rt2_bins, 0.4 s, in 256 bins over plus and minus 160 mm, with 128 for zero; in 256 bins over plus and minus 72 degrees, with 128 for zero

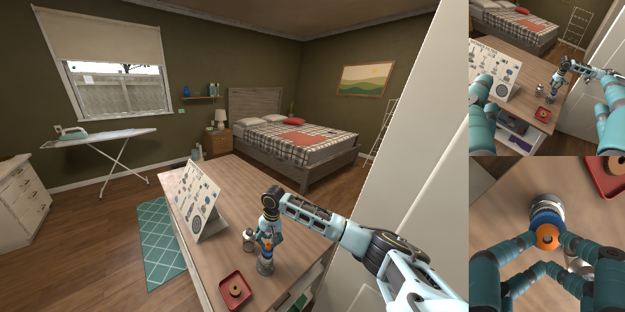R 469 -347 940, 0 1 -100, 45 89 1, 20, tips 19 -17 130, 19 19 131, -19 4 126, -19 -6 126. L 379 182 1380, 41 -87 -27, -83 -48 27, 112, tips 19 66 131, 19 -66 131, -19 -66 131, -19 66 131. Base. Camera 136 -40 1517, 82 -39 -42, -43 -90 0

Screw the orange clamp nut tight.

0 118 123 128 128 128 42 242 128 125 130 128 132 132 128 132 131 128 124 132 128 128 128 128 128 128 0 128 128 128 128 128 128 128 128 128 128 128 128 128 128 128
